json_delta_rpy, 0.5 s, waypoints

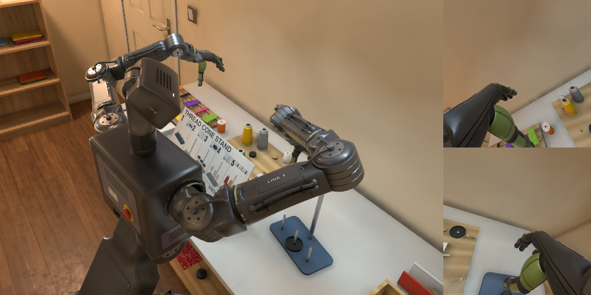R 493 -174 243, -1 -1 -100, 84 -54 0, 66, tips 15 6 124, 23 87 125, 6 88 125, -10 40 66, -22 39 59. L 544 372 329, 26 0 -96, -96 1 -26, 96, tips 15 12 123, 21 -106 124, 4 -106 125, -13 -107 122, -28 -104 102. Base. Camera -314 -666 1008, 53 59 -61, 76 -65 2

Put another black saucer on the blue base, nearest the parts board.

{"right": {"position": {"x": 130.5, "y": 101.6, "z": -123.3}, "rotation": {"roll": 0.2, "pitch": -0.5, "yaw": 32.6}, "thumb": {"thumb_x": 0.1, "thumb_y": 0.2, "thumb_z": -0.3}, "index": {"index_x": 0.5, "index_y": -0.7, "index_z": 0.0}, "middle": {"middle_x": 0.0, "middle_y": -0.3, "middle_z": -0.1}, "ring": {"ring_x": -0.1, "ring_y": -0.1, "ring_z": -0.6}, "little": {"little_x": 0.4, "little_y": 0.1, "little_z": -0.2}}, "left": {"position": {"x": -0.4, "y": 0.1, "z": 0.5}, "rotation": {"roll": 0.1, "pitch": -0.1, "yaw": 0.0}}, "base": {"forward": 0.0, "left": -0.1, "turn_left": 0.0}}
